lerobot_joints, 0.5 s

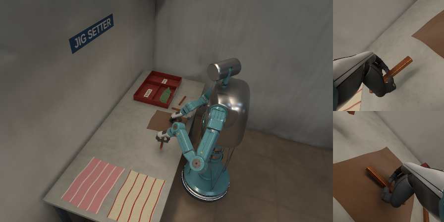R joints 29 13 -64 118 -6 -94 58, 375 2 11, 0 3 -100, 99 14 0, 4, tips 19 32 107, 18 58 109, 6 45 62. L joints 10 56 -22 139 22 -85 58, 395 282 75, 0 0 -100, -99 -14 0, 5, tips 17 -31 108, 18 -57 109, 6 -45 63. Torso joints 294. Base. Camera 117 1285 1292, 19 -73 -66, -95 -31 6
{"right_j1.pos": 28.6, "right_j2.pos": 13.1, "right_j3.pos": -64.0, "right_j4.pos": 118.4, "right_j5.pos": -5.9, "right_j6.pos": -94.3, "right_j7.pos": 57.6, "right_grip.pos": 4, "right_thumb_x.pos": 18.9, "right_thumb_y.pos": 32.3, "right_thumb_z.pos": 107.4, "right_index_x.pos": 18.3, "right_index_y.pos": 58.4, "right_index_z.pos": 108.5, "right_middle_x.pos": 6.4, "right_middle_y.pos": 44.5, "right_middle_z.pos": 62.5, "left_j1.pos": 10.4, "left_j2.pos": 56.3, "left_j3.pos": -22.1, "left_j4.pos": 139.5, "left_j5.pos": 22.5, "left_j6.pos": -84.7, "left_j7.pos": 58.0, "left_grip.pos": 5, "left_thumb_x.pos": 17.3, "left_thumb_y.pos": -31.5, "left_thumb_z.pos": 107.8, "left_index_x.pos": 18.1, "left_index_y.pos": -57.5, "left_index_z.pos": 109.5, "left_middle_x.pos": 6.4, "left_middle_y.pos": -44.6, "left_middle_z.pos": 63.2, "t1.pos": 294.3, "forward.pos": 0.0, "left.pos": 0.0, "turn_left.pos": 0.0}

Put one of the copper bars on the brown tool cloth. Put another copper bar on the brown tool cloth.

{"right_j1.pos": 28.2, "right_j2.pos": 13.3, "right_j3.pos": -64.1, "right_j4.pos": 117.9, "right_j5.pos": -6.2, "right_j6.pos": -93.3, "right_j7.pos": 57.8, "right_grip.pos": 0, "right_thumb_x.pos": 19.2, "right_thumb_y.pos": 45.2, "right_thumb_z.pos": 100.3, "right_index_x.pos": 21.3, "right_index_y.pos": 45.3, "right_index_z.pos": 100.2, "right_middle_x.pos": 6.4, "right_middle_y.pos": 44.6, "right_middle_z.pos": 62.4, "left_j1.pos": 12.5, "left_j2.pos": 54.0, "left_j3.pos": -24.9, "left_j4.pos": 139.6, "left_j5.pos": 21.4, "left_j6.pos": -85.6, "left_j7.pos": 56.0, "left_grip.pos": 0, "left_thumb_x.pos": 16.7, "left_thumb_y.pos": -40.5, "left_thumb_z.pos": 101.7, "left_index_x.pos": 22.2, "left_index_y.pos": -41.5, "left_index_z.pos": 98.4, "left_middle_x.pos": 6.4, "left_middle_y.pos": -44.7, "left_middle_z.pos": 63.2, "t1.pos": 294.4, "forward.pos": 0.1, "left.pos": -0.1, "turn_left.pos": 0.0}
